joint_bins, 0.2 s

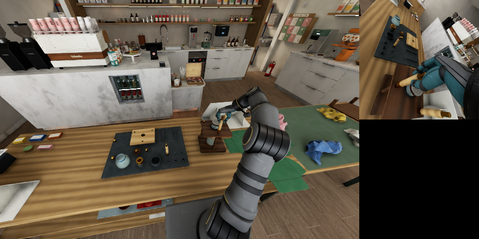R joints 43 33 12 68 31 80 -95, 503 -177 1102, 0 0 -100, 55 84 0, 11, tips 13 27 104, 20 50 105, 5 51 105. Torso joints 591. Base. Head -9 41. Camera 23 145 1571, 74 -11 -66, -15 -99 0

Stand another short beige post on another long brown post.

128 128 128 131 128 126 126 0 128 128 128 128 128 128 128 128 128 128 128 128 128 128 128
